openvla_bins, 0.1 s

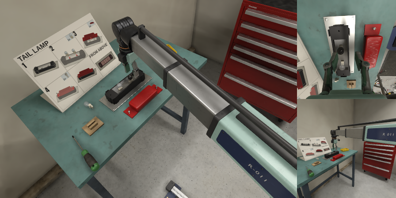R -79 -128 916, 7 62 78, 75 49 -46, 46. Base. Camera 733, -7 -62 -78

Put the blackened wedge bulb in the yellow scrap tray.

128 128 128 128 128 128 122 128 128 128
